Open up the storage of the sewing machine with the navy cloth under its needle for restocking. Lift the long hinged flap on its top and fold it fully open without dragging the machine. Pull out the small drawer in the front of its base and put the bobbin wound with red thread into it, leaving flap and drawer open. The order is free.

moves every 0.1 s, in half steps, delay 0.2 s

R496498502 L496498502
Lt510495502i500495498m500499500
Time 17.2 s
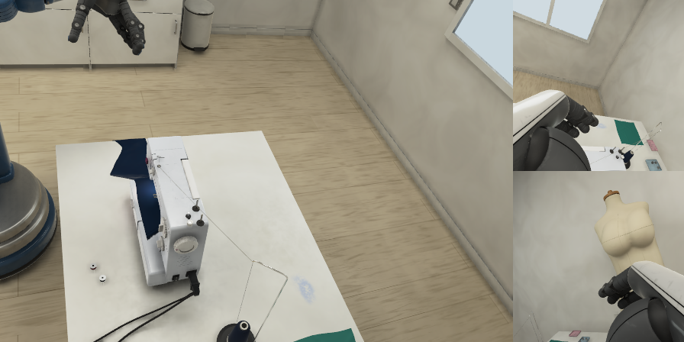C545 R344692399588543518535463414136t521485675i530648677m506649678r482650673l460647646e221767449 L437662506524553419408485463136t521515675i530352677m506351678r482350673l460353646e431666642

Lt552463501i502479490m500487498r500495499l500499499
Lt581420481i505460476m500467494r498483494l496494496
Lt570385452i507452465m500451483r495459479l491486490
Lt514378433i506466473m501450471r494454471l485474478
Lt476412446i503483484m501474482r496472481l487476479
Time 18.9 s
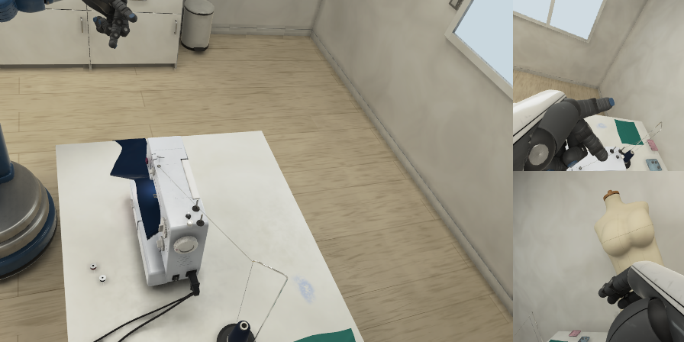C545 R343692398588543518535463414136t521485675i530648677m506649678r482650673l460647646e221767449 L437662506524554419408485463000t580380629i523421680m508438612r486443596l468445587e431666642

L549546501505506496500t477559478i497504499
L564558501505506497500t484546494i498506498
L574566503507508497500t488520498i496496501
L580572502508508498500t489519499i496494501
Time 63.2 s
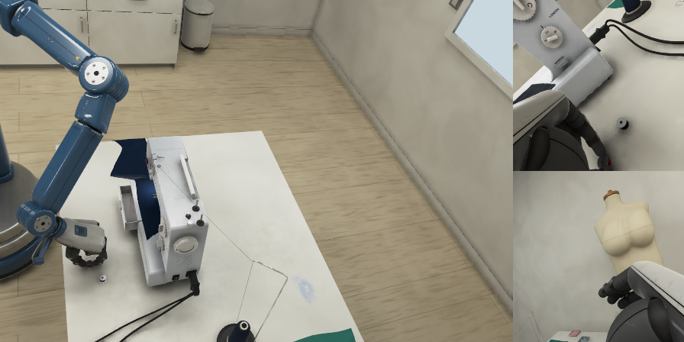C545 R344692399588543518535463414136t521485675i530648677m506649678r482650673l460647646e221767449 L435828442499600505404501474005t522452675i523414676m508438599r486443588l470443579e431703520

Li499501500m501500496r500499496l500499497
Lm500499496r500499497l500499497
Lt499498500i500502500m500499497r499498498
Lr499498498
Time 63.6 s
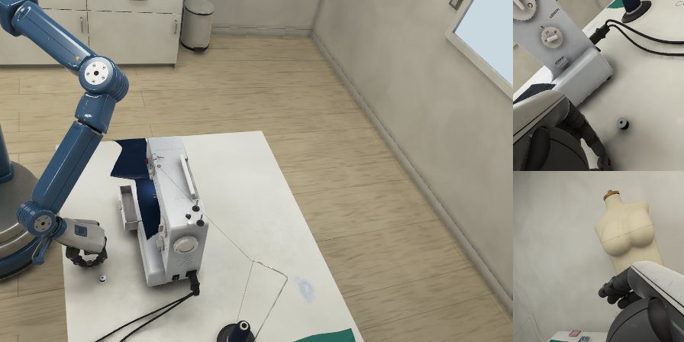C545 R343692399588543518535463414136t521485675i530648677m506649678r482650673l460647646e221767449 L435828442499600505404501474005t522452675i522413677m509438594r486442583l469442575e431703520

hold
Lt499497499i500503499
hold
hold
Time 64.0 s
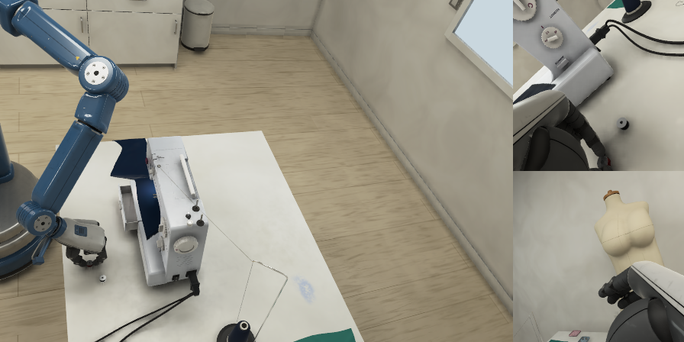C545 R343692399588543518535463414136t521485675i530648677m506649678r482650673l460647646e221767449 L435828442499600505404501474005t522451676i522413677m509437591r485440581l469441574e431703520

hold
L498496501t499498500
Li500502500m500500501r500500501l501501501
L498494501m500500502
L496492502
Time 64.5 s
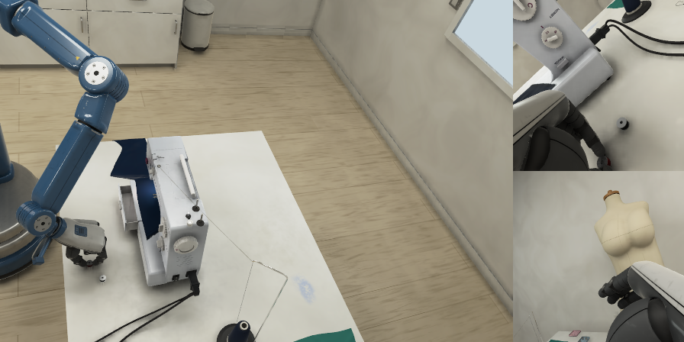C545 R344692399588543518535463414136t521485675i530648677m506649678r482650673l460647646e221767449 L435828442499600505404501474005t521451675i522414677m509437591r485440581l469441574e431703520

L496488502r500500501l501500501
L498486501m500500502
L498484501r500500501
L498482501l500501501
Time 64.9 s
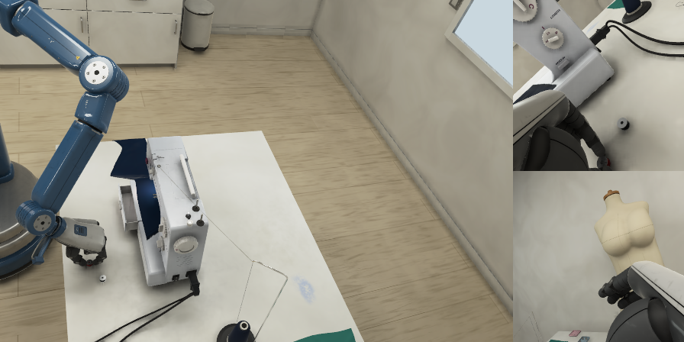C545 R344692399588543518535463414136t521485675i530648677m506649678r482650673l460647646e221767449 L435827442499600505404501474005t520451676i522413677m510437593r486440583l469442575e431702520

L498478501
L498474501r500500501
L498472501
L496480502
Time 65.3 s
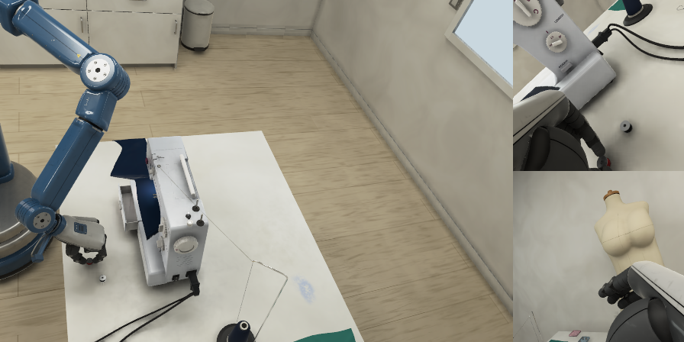C545 R344692399588543518535463414136t521485675i530648677m506649678r482650673l460647646e221767449 L435825442499600505404501474005t520451676i522413677m510437594r486441584l469443576e431700521

hold
hold
hold
L501490513502512499500
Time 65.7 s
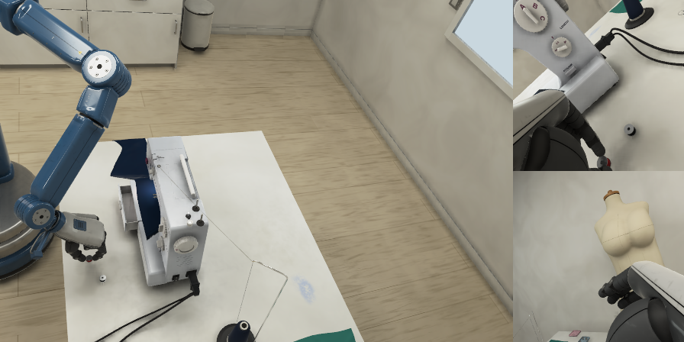C545 R343692399588543518535463414136t521485675i530648677m506649678r482650673l460647646e221767449 L435821442499600505404501474005t520451676i522413677m510437594r486441585l469443576e432699522

L505484524504524498500
L509478533504532498500e523490540
L510476535504536498500e528498555
Re502500499 L511476537504538498500e529496557
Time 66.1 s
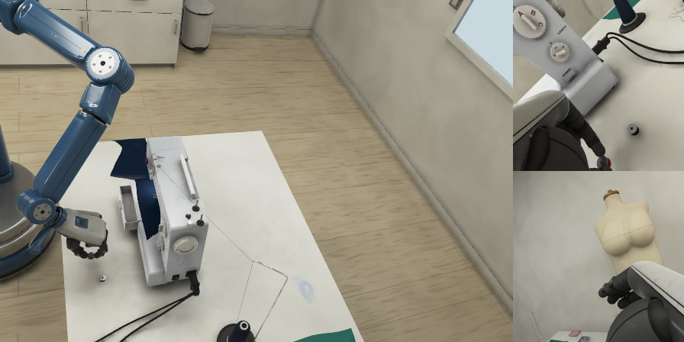C545 R344692398588543518535463414136t521485675i530648677m506649678r482650673l460647646e221767449 L436820445501600507401502484005t520451676i522413677m510437594r486441585l469443576e434697524

L509478538505538497500e525488552
L508480536505538497500e525496559
L508476536504538498500e526502570
L508480540504538498500e525502572
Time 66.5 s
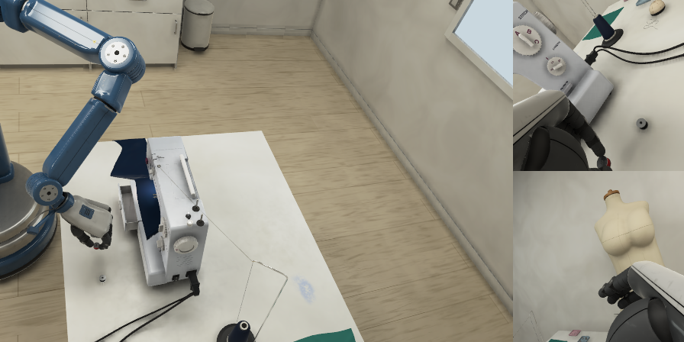C545 R344692399588543518535463414136t521484675i530648677m506649678r482650673l460647646e221767450 L438816452505599510401504511005t520451676i522413677m510437594r486441585l469443576e440695536

L508478540504538498500e521494568
L508480540504538498500
L507480539504538498500e518498576
L506482541504538498500e515510584
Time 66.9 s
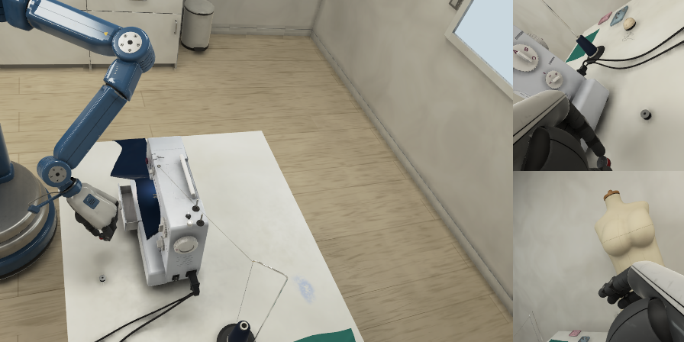C545 R344692399588543518535463414136t521484675i530648677m506649678r482650673l460647646e221767449 L440812459509599512407504538004t520451676i522413677m510437594r486441585l469443576e445694551

L509482542504538498500e512510583
L509480542504538498500e509502580
L508482540504538498500e506506583
L506480541504538498500e502514590
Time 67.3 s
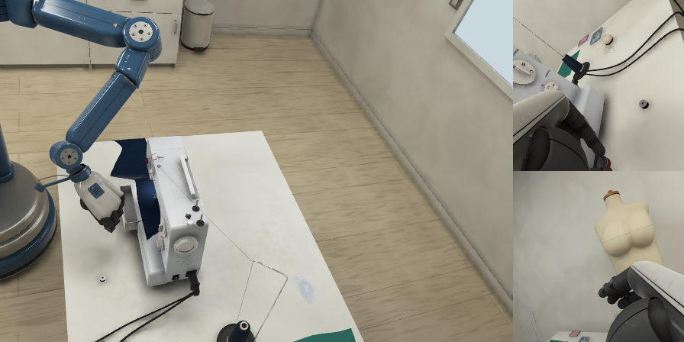C545 R344692399588543518535463414136t521484675i530648677m506649678r482650673l460647646e221766449 L442808467514598512421504561004t520451676i522413677m510437594r486441585l469443576e449694568

L511480541504538498500e500510589
L512484541504538500500e497500579
L514488540503536501500
L518490538502528499500
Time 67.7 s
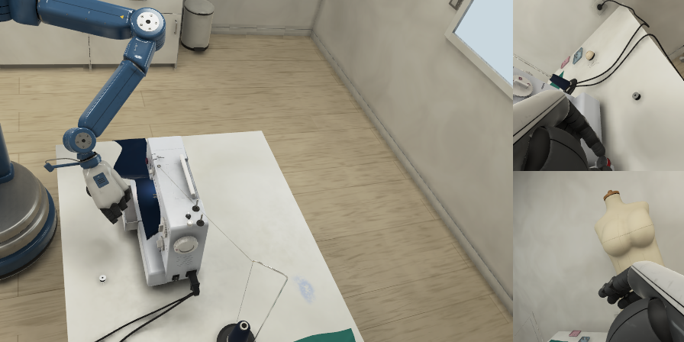C545 R344692399588543518535463414136t521484675i530648677m506649678r482650673l460647646e221767449 L445805475520597511441503581004t520451676i522413677m510437594r486441585l469443576e450695586

L523494540500520500500
L529498537500516500500
L530502537500514500500
L528502531500512500500
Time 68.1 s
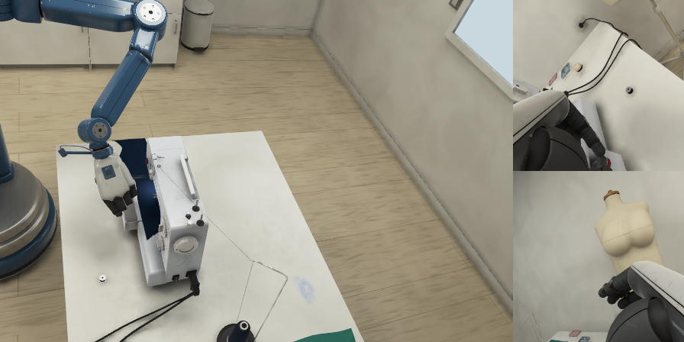C545 R344692399588543518535463414136t521484675i530648677m506649678r482650673l460647646e221767449 L449804482522597509457502590004t520451676i522413677m510437594r486441585l469443576e448695601

L524502527500510500500
L514500516
L503498507
hold
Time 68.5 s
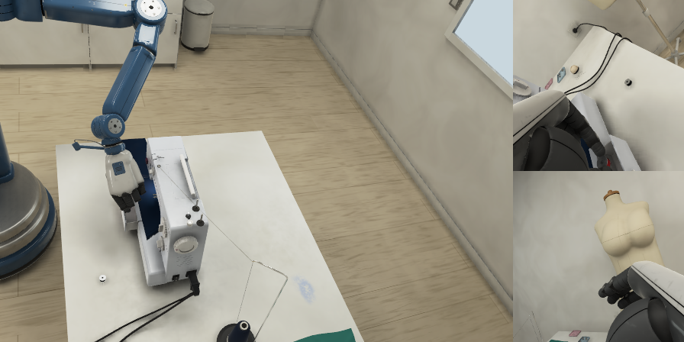C545 R344692399588543518535463414136t521484675i530648677m506649678r482650673l460647646e221767449 L455805488523597507465501594004t520451676i522413677m510437594r486441585l469443576e446696611

L496496502499500498500
hold
hold
hold
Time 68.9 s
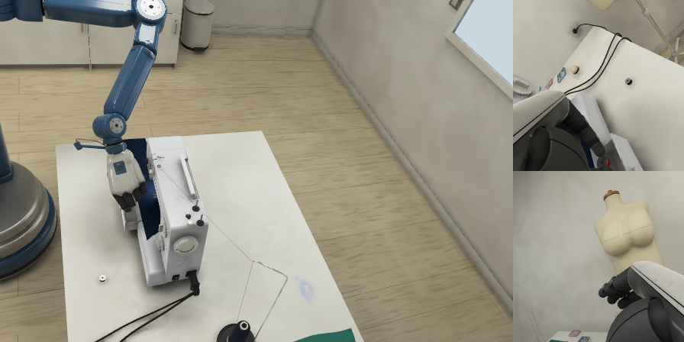C545 R344692398588543518535463414136t521484675i530648677m506649678r482650673l460647646e221767449 L455805488524597507466502594004t520451676i522413677m510437594r486441585l469443576e446696612

L500508500499500503500
L503518501
L505528502498500505500
L505530502
L504530505497500504500
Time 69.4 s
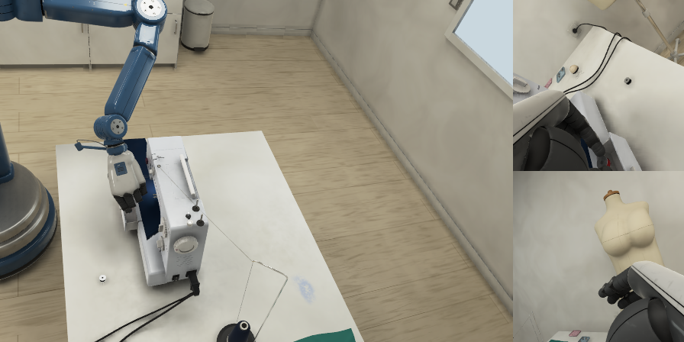C545 R344692399588543518535463414136t521484675i530648677m506649678r482650673l460647646e221767449 L455807488522597506465502594004t520451676i522413677m510437594r486441585l469443576e446696612

L504528505497500504500
L503528507
L503524505
L502520504
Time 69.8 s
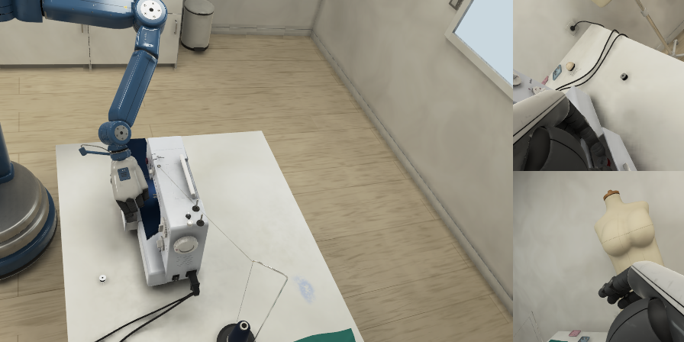C545 R344692399588543518535463414136t521484675i530648677m506649678r482650673l460647646e221767449 L457813488519598505466502594004t520451676i522413677m510437594r486441585l469443576e446697610

L501518502
L501516502
L501512502
hold
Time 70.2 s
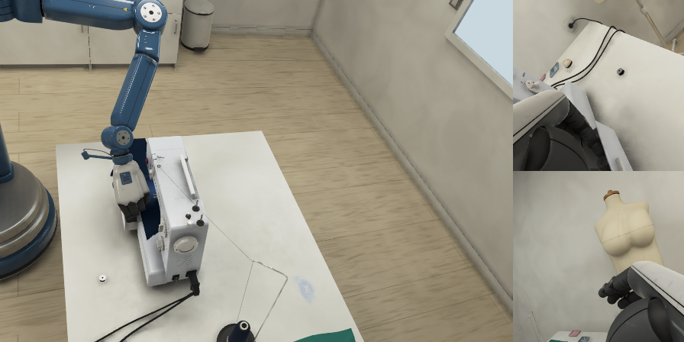C545 R344692399588543518535463414136t521484675i530648677m506649678r482650673l460647646e221767449 L457819489519598505466502594004t520451676i522413677m510437594r486441585l469443576e447697608

L499502503
hold
hold
L499498503t500499500
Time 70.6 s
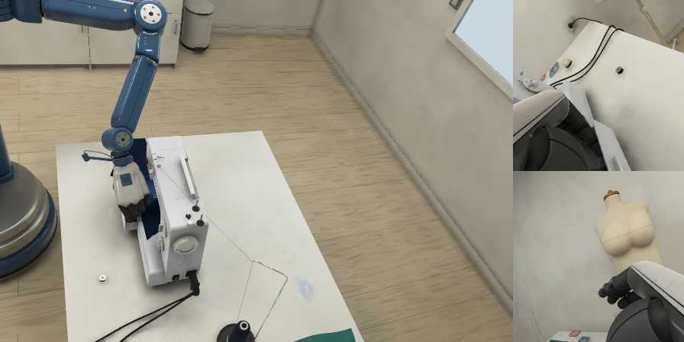C545 R343692399588543518535463414136t521484675i530648677m506649678r482650673l460647646e221767449 L458820489519598505466502594004t520451676i522413677m510438594r486441585l469443576e447698607

Li500501500
L498496505t500501500i500499500
L498494505
L498492505t500501500i500499500
